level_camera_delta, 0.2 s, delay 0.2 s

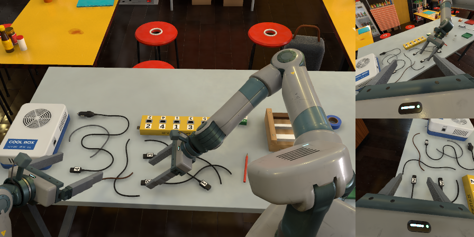R -112 978 775, -72 70 2, 4 0 100, 87. L -285 762 629, 45 48 75, 86 -2 -51, 128. Camera 1836, -2 69 73, 100 3 0

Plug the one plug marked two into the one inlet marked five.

R491525500500500500448 L500500500500500500500
